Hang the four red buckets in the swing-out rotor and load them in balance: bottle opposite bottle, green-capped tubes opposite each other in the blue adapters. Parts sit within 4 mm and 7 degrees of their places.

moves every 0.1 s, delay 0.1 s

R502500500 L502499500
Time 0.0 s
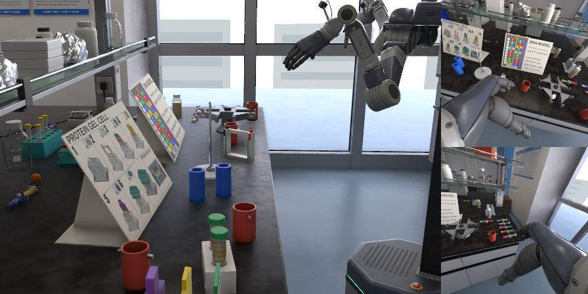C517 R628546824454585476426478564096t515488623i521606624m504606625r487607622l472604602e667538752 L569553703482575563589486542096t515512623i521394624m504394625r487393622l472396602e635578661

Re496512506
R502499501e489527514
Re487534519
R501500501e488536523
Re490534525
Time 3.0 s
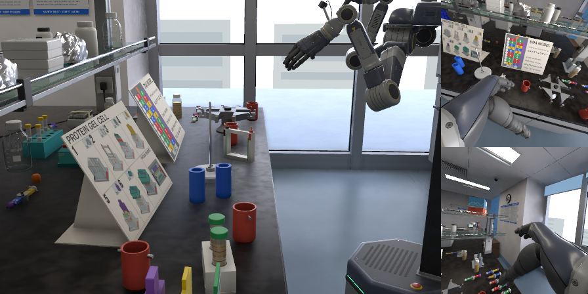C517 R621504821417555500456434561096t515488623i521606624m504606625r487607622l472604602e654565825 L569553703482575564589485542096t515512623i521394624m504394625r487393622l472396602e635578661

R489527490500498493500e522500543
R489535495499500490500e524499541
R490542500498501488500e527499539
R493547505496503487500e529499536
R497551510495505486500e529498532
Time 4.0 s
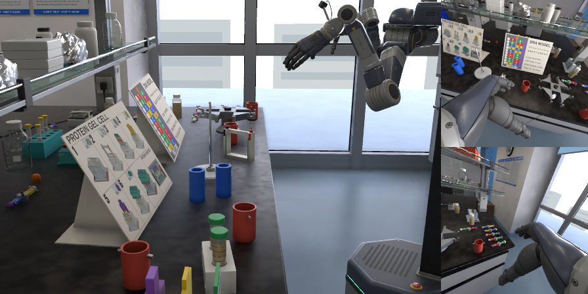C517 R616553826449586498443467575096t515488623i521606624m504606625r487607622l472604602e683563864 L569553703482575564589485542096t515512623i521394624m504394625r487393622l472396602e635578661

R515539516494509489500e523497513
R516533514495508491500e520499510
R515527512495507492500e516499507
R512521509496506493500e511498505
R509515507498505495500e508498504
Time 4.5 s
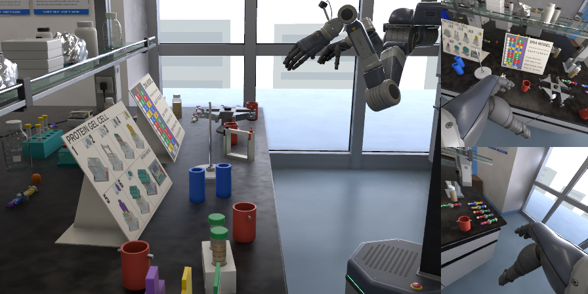C517 R624573833465593495451486586096t515488623i521606624m504606625r487607622l472604602e695562870 L569553703482575563589485542096t515512623i521394624m504394625r487393622l472396602e635579661

R506509504499503497500e505499503
R504503501
R502500500
hold
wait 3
R503499500
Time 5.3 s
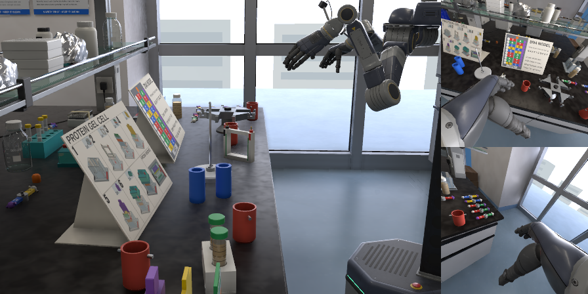C517 R626577835468595495454489588096t515488623i521606624m504606625r487607622l472604602e698562871 L569553703482575563589485542096t515512623i521394624m504394625r487393622l472396602e635578661

hold
hold
hold
hold
B501505502
B503511505
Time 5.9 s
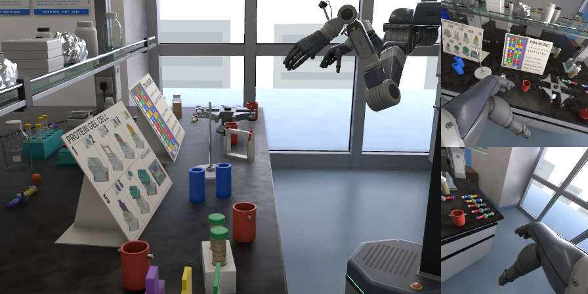C517 R626576834468595495454489588096t515488623i521606624m504606625r487607622l472604602e698562871 L569552703482575563589486542096t515512623i521394624m504394625r487393622l472396602e635578661

B506517508
B508523512
L498501498 B509529514
B510535517
B512540519
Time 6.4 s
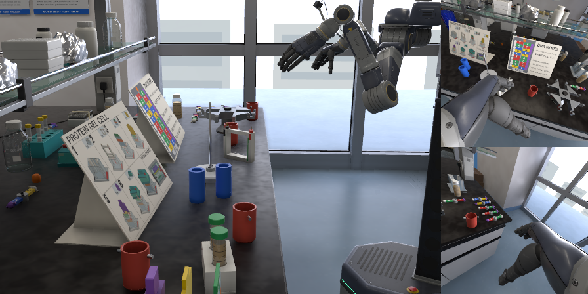C517 R613577823468595493450490586096t515488623i521606624m504606625r487607622l472604602e685562864 L561552690479575563588486546096t515512623i521394624m504394625r487393622l472396602e630578651

B513544522
B514549524
R500499499 B516553525
B517556527
B517559529
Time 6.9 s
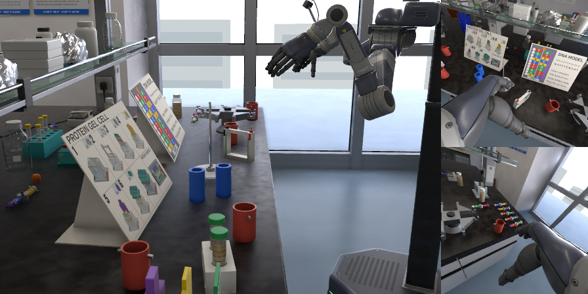C517 R586576795469595490443489581096t515488623i521606624m504606625r487607622l472604602e655562843 L547552657474575560583486554096t515512623i521394624m504394625r487393622l472396602e619578626

B518562530
B519564531
B519565532
B519566532
B519566532
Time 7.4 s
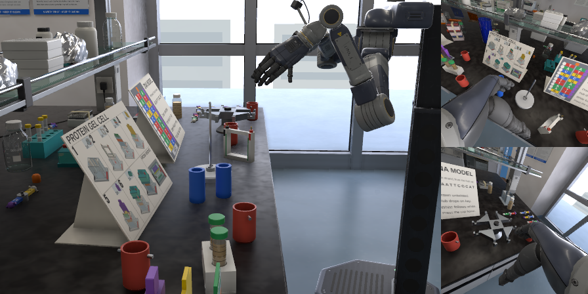C517 R555576755471595487433489574096t515488623i521606624m504606625r487607622l472604602e618562812 L532553613467575557576486563096t515512623i521394624m504394625r487393622l472396602e607578592

B519565531
B519564531
B518563530
B517560529
B517557528
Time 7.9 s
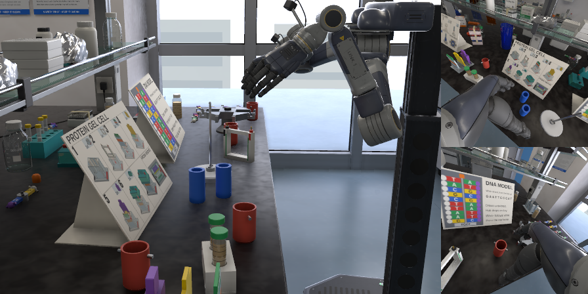C517 R528576710472595484425489565096t515488623i521606624m504606625r487607622l472604602e584562774 L522553567460575553568485572096t515512623i521394624m504394625r487393622l472396602e600578555

B516554526
B515550524
B513546522
B512541520
B511536518
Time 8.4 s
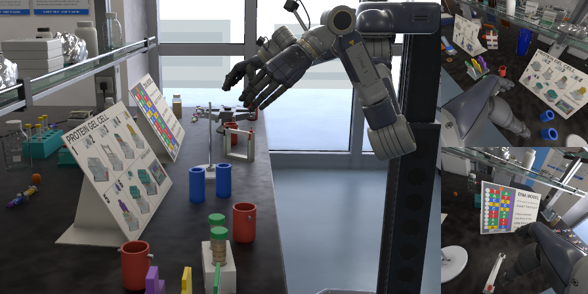C517 R511576673474595481419489558096t515488623i521606624m504606625r487607622l472604602e560562741 L519553530456575549561485578096t515512623i521394624m504394625r487393622l472396602e597578525

B509530515
B507524512
B506518509
B504512506
B502506503
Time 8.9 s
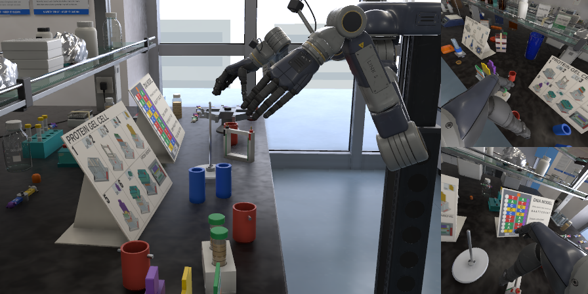C517 R504576654475595480416489554096t515488623i521606624m504606625r487607622l472604602e548562723 L519553512453575547557485581096t515512623i521394624m504394625r487393622l472396602e597578508

hold
hold
hold
hold
hold
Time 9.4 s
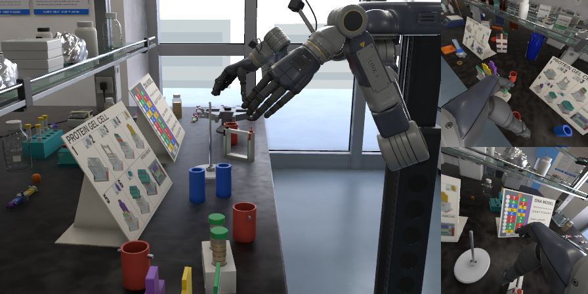C517 R503576654475595480416489554096t515488623i521606624m504606625r487607622l472604602e547562721 L519552511453575546557486581096t515512623i521394624m504394625r487393622l472396602e597578507

hold
hold
hold
hold
Rr500498500
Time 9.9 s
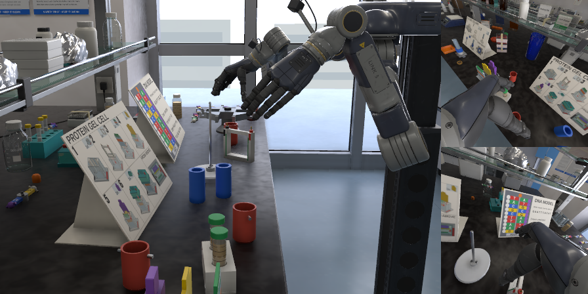C517 R503576653475595480416489553096t515488623i521606624m504606625r487607622l472604602e547562721 L519553511453575546557485581096t515512623i521394624m504394625r487393622l472396602e597578507

Ri501500500m501500500r500475500l501490505
Ri502500500m502500500r501445484l504460505
Ri502500500r502441459l507438484
Rr502462446l506448457
Rr502487462l503475456
